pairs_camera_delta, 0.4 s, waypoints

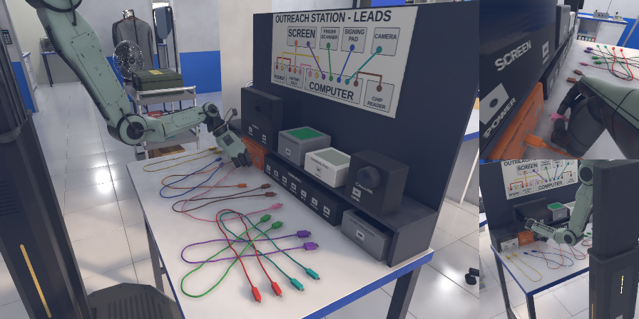R 31 17 1249, 40 67 62, 41 48 -78, 0, tips 20 42 128, 25 68 131, 8 54 76, -14 52 68. Camera 566, -1 -91 -42

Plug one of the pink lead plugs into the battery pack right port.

position x=+9 y=-1 z=+1 rotation rx=+0.1 ry=+0.0 rz=-0.1 grip=+1 thumb thumb_x=+5 thumb_y=+22 thumb_z=-13 index index_x=+5 index_y=-22 index_z=-15 middle middle_x=+0 middle_y=+0 middle_z=+1 ring ring_x=+0 ring_y=-1 ring_z=+1
